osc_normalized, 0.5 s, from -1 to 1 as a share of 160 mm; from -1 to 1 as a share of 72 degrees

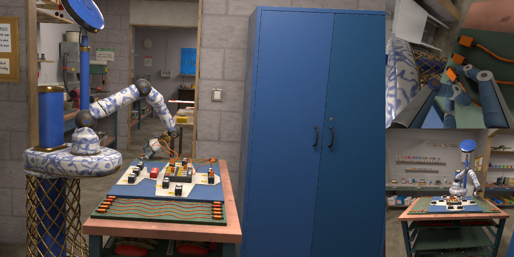R 202 351 36, -77 -7 -64, 64 6 -77, 33, tips 0 29 103, 20 11 147, -20 12 147. Base. Camera 1235 -1592 555, -34 93 -15, 93 35 4

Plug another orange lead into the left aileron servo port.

[-0.016, -0.001, -0.023, 0.000, 0.000, 0.000, 0.49, 0.000, 0.000, 0.000, -0.021, 0.010, 0.007, 0.018, 0.006, 0.005, 0.000, 0.000, 0.000]
